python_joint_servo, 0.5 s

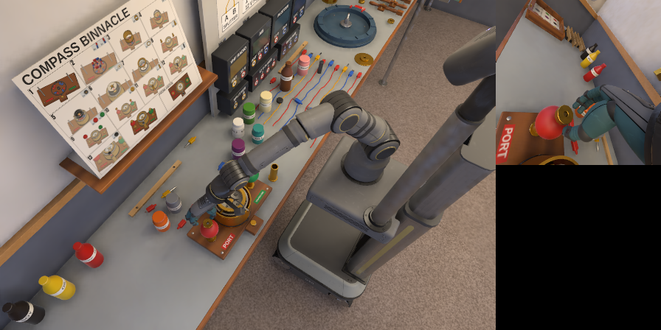R joints -49 37 10 80 -17 28 16, 383 484 142, 0 -1 -100, 63 78 -1, 35, tips 13 15 105, 20 63 105, 5 63 105. Torso joints 527. Base. Camera 66 742 1069, 29 -45 -85, -83 -56 1
arm.servo_j([-0.854, 0.640, 0.171, 1.398, -0.304, 0.488, 0.286])
arm.gripper.move(0.035)
arm.move_thumb(0.013, 0.015, 0.105)
arm.move_index(0.020, 0.063, 0.105)
arm.move_middle(0.005, 0.063, 0.105)
torso.move(0.527)
base.move(0.000, 0.000, 0.000)

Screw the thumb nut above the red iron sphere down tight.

arm.servo_j([-0.866, 0.582, 0.225, 1.498, -0.303, 0.439, 0.240])
arm.gripper.move(0.034)
arm.move_thumb(0.015, 0.017, 0.105)
arm.move_index(0.020, 0.062, 0.105)
